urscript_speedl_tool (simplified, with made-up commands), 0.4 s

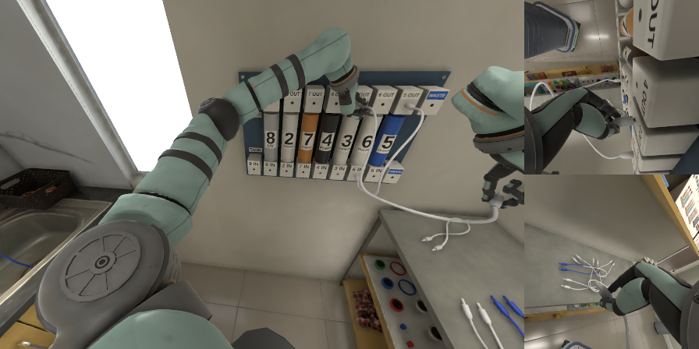R 447 248 239, 3 100 3, 67 0 -74, 2, tips 13 30 104, 13 50 106, 6 38 53. L 289 151 528, 85 22 47, 6 -94 33, 4, tips 6 -33 104, 18 -50 107, 2 -49 107. Base. Head 40 36. Camera 1509, -1 60 80, 100 2 0

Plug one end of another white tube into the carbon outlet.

right: speedl(in_tool([0.011, -0.004, 0.004, 0.00, -0.01, 0.00]), a=5)
right: rq_move(255)
right: set_thumb([0.000, 0.000, 0.000])
right: set_index([0.000, 0.000, 0.000])
right: set_middle([0.000, 0.000, 0.000])
left: speedl(in_tool([0.007, -0.001, 0.011, 0.00, 0.00, 0.00]), a=5)
left: rq_move(255)
left: set_thumb([0.001, -0.007, -0.002])
left: set_index([0.000, 0.009, -0.004])
left: set_middle([0.000, 0.003, -0.001])
set_base([0.001, 0.000, -0.001])
set_head([0.00, 0.00])
